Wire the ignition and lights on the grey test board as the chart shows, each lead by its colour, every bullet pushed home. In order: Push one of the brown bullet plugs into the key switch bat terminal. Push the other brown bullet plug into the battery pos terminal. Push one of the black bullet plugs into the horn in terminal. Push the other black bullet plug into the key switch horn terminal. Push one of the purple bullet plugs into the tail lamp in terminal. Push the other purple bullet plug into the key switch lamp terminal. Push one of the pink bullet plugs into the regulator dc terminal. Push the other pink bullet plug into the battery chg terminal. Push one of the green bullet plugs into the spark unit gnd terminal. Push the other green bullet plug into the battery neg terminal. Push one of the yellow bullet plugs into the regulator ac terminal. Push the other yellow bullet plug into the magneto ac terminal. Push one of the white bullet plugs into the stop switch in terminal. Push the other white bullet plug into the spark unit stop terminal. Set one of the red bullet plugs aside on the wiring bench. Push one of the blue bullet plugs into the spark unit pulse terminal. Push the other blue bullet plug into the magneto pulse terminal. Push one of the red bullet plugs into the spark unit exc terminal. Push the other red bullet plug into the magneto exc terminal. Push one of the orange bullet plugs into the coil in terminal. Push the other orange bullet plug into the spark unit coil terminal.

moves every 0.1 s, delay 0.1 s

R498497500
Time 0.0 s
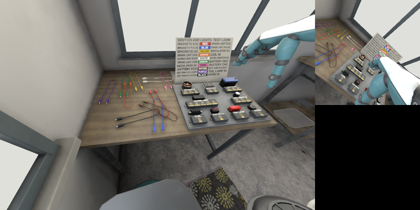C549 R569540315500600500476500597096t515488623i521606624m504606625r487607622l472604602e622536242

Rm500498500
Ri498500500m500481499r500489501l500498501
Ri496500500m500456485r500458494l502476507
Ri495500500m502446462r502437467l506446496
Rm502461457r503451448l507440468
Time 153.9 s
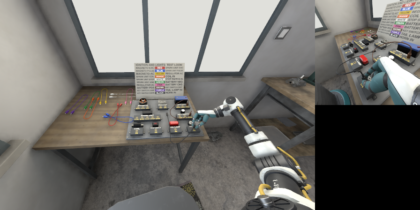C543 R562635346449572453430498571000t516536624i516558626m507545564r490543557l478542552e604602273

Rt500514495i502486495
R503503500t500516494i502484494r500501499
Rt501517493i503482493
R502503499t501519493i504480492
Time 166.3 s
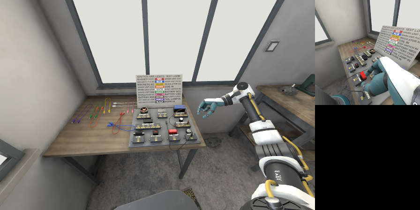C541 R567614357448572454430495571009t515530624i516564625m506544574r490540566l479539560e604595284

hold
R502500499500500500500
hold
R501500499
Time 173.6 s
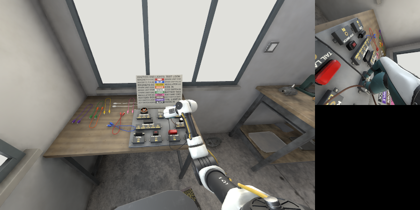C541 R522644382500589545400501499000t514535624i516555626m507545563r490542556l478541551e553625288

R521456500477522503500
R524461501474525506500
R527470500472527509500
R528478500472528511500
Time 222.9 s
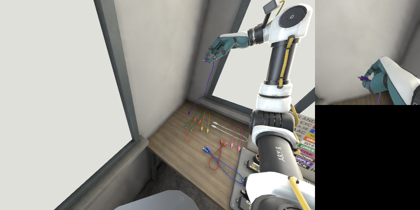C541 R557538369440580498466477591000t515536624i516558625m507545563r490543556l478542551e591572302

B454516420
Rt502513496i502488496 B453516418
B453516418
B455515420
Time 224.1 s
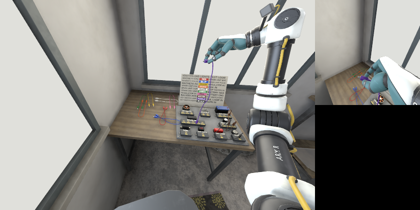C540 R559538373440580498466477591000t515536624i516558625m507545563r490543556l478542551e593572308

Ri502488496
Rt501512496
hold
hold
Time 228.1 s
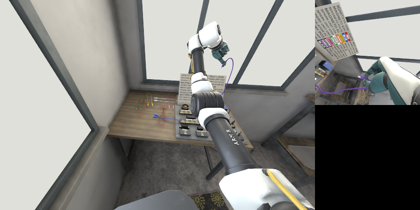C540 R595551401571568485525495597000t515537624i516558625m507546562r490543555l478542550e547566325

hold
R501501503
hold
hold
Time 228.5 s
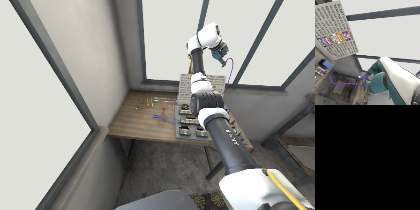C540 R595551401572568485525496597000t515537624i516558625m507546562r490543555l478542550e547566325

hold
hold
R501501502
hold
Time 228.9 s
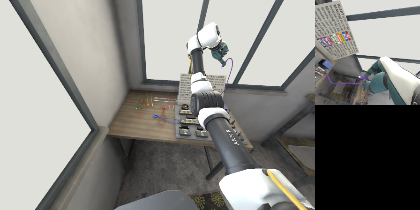C540 R595551401572568485525496597000t515537624i516558625m507546562r490543555l478542550e547566325

hold
hold
hold
hold
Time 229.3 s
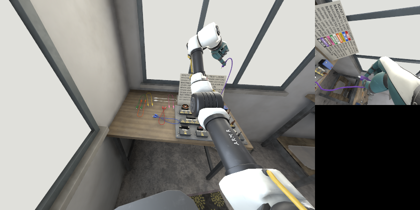C540 R595551401572568485525496597000t516537624i516558625m507546562r490543555l478542550e547566325

hold
hold
hold
hold
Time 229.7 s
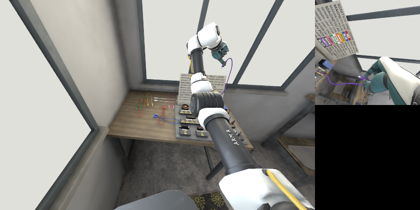C540 R595551401572568485525496597000t515537624i516558625m507546562r490543555l478542550e547566325

hold
hold
hold
hold
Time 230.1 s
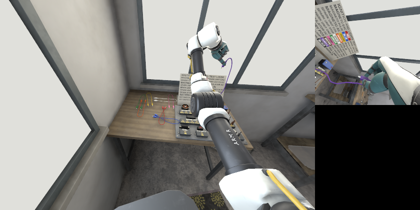C540 R595551401572568485525496597000t515537624i516558625m507546562r490543555l478542550e547566325

hold
hold
hold
hold
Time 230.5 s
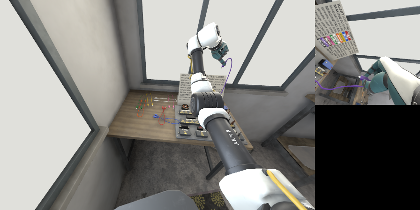C540 R595551401572568485525496597000t515537624i516558625m507546562r490543555l478542550e547566325

hold
hold
hold
hold
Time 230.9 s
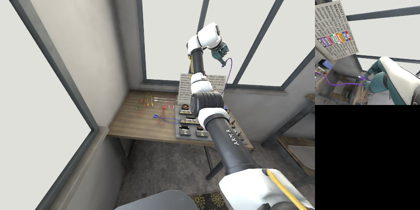C540 R595551401572568485525496597000t515537624i516558625m507546562r490543555l478542550e547566325

hold
hold
hold
hold
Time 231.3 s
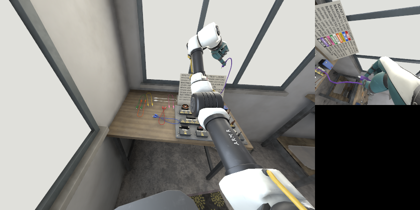C540 R595551401572568485525496597000t515537624i516558625m507546562r490543555l478542550e547566325

hold
hold
hold
hold
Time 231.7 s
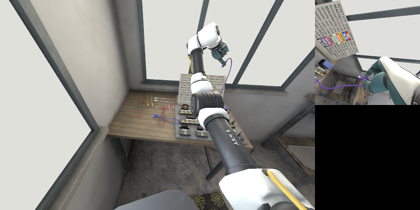C540 R595551401572568485525496597000t515537624i516558625m507546562r490543555l478542550e547566325

hold
hold
hold
hold
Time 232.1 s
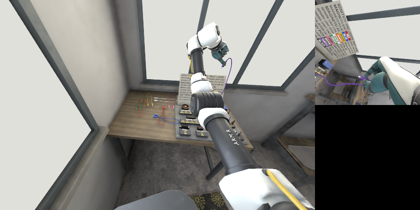C540 R595551401572568485525496597000t515537624i516558625m507546562r490543555l478542550e547566325

hold
hold
hold
hold
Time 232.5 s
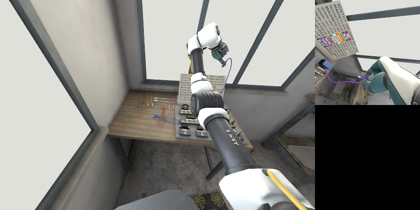C540 R595551401572568485525496597000t515537624i516558625m507546562r490543555l478542550e547566325

hold
hold
hold
hold
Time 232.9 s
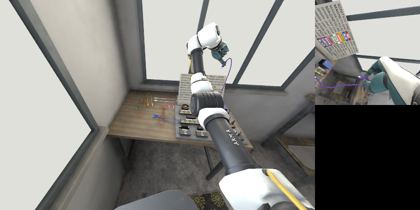C540 R595551401572568485525496597000t515537624i516558625m507546562r490543555l478542550e547566325

hold
hold
hold
hold
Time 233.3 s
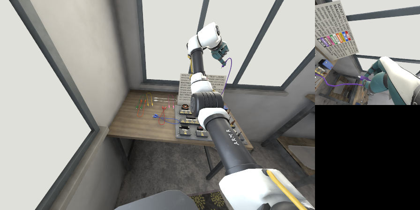C540 R595551401572568485525496597000t515537624i516558625m507546562r490543555l478542550e547566325

hold
hold
hold
hold
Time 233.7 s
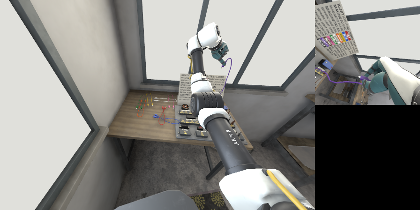C540 R595551401572568485525496597000t515537624i516558625m507546562r490543555l478542550e547566325

hold
hold
hold
hold
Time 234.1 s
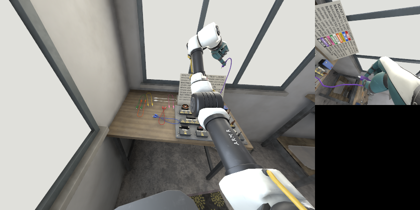C540 R595551401572568485525496597000t515537624i516558625m507546562r490543555l478542550e547566325

hold
hold
hold
hold
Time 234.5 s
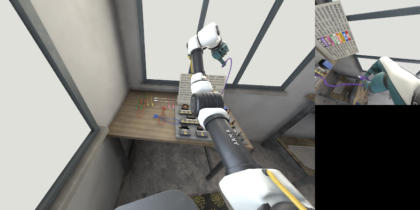C540 R595551401572568485525496597000t515537624i516558625m507546562r490543555l478542550e547566325

hold
hold
hold
R501502502
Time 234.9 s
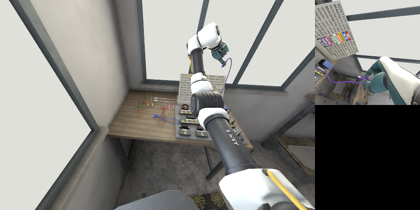C540 R595551401572568485525496597000t515537624i516558625m507546562r490543555l478542550e547566325

R501503502t503515495i503484494m500499501l501500501
R501505503t502514495i502485494
R501506503i502486495
R501508503t502513496
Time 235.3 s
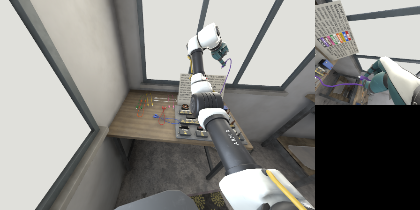C540 R595551401572568485525496597000t516537624i516558625m507545562r490543555l478542551e547567325

R501509502i502487495
R501511502t502512496
R501511502
R501511502t501513496i502488496
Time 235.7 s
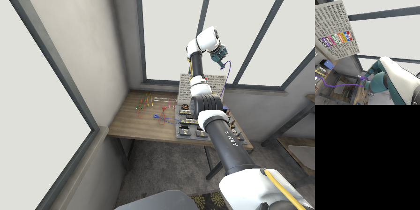C540 R595555401572568485525496597000t516536624i516558625m507545562r490543555l478542551e547569325

R501511503
R501511503
R501512502t500512496
R502514502
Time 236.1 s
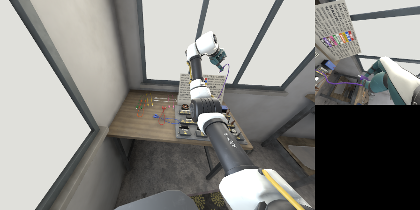C540 R595559401572568485525496597000t516536624i516558625m507545562r490543555l478542551e547573325

R502515502
R501517502
R501518502
R501521500
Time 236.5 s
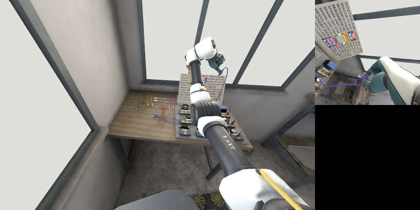C540 R595564401572568485525495597000t516537624i516558625m507545562r490543555l478542551e548577324

R501523498
R501525494
R501526491
R501529488
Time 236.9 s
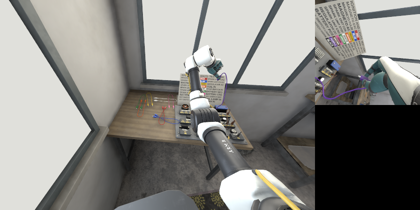C540 R595572399572568485525495597000t516537624i516558625m507545562r490543555l478542551e549585321

R501531486
R501536485
R501539486
R501544488
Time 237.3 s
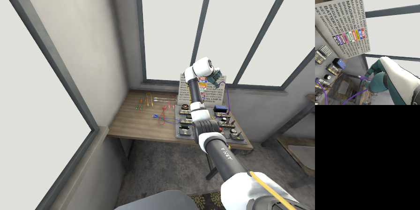C540 R595584393572568485524495597000t516537624i516558625m507545562r490543555l478542551e552598315

R501547489
R503551487500503500500
R506550484500505500500
R512547478500510501500
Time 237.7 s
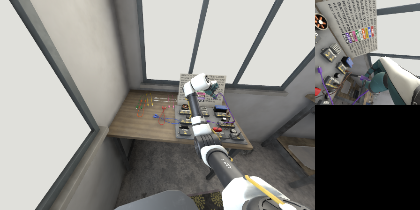C540 R595602388572568484526495597000t516537624i516558625m507545562r490543555l478542551e555610306

R517544471499514501500
R523539463499520500500
R526535459500523500500
R527533459500524500500t501513496i503486495
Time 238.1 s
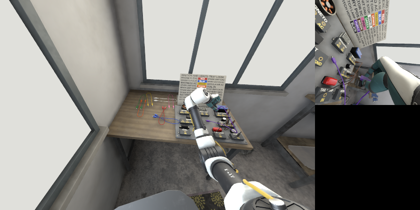C540 R601619375568568471542496590000t516537624i516558625m507545562r490543555l478542551e560619297

R524534463499521500500t501516494i503483493
R519534472499516500500t501518493i503481492
R513534481500512500500t502521492i503478491
R508534491t501513496i502486495
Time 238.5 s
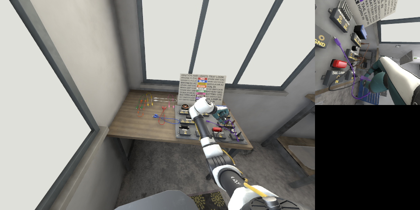C540 R609632360557568454566496575000t515537624i516558625m507545562r490543555l478542551e567623289

R503533497t501511496i500488495
R501529501t503511496
R501524502t503512496
R501517502i502488496
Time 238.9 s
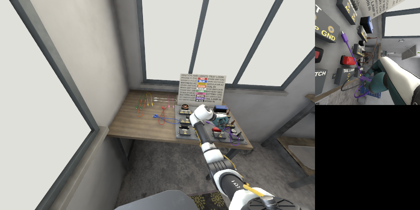C540 R611645356554568451570495571000t515536624i516558625m507545562r490543555l478542551e567625286

R501512501
hold
hold
R500502502
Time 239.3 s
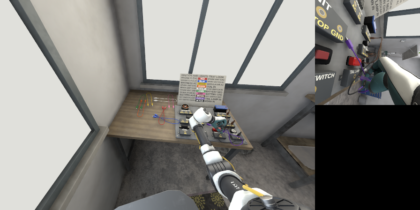C540 R611649356554568451570495571000t515536624i516558625m507545562r490543555l478542551e566626285

hold
hold
R501501502500501500500
hold
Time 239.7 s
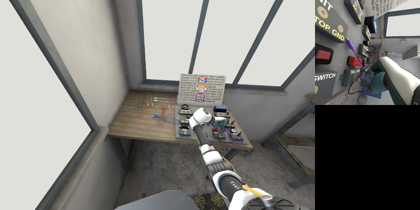C540 R611650356554568451570495571000t515536624i516558625m507545562r490543555l478542551e566626285

R502501500
R503502497
R504504496
R504506496
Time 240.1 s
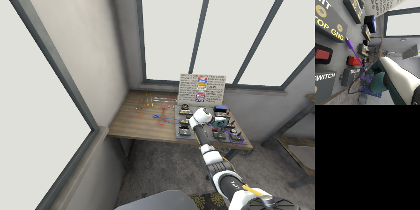C540 R611650356554568450571495570000t515536624i516558625m507545562r490543555l478542551e566626285

R502505500
R500504503
R498503506
R498502506
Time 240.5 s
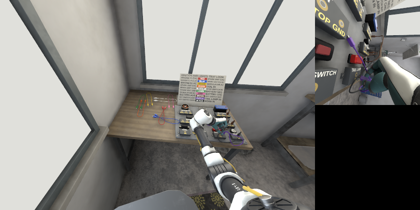C540 R612651355554568450571495570000t515536624i516558625m507545562r490543555l478542551e567626284

R499501506
R499501505
hold
hold
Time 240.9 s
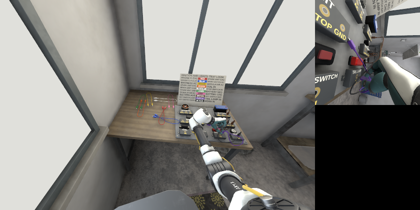C540 R611651356554568450571495570000t515536624i516558625m507545562r490543555l478542551e566626285

R501501502
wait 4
R502503503
R503504504
R502504504
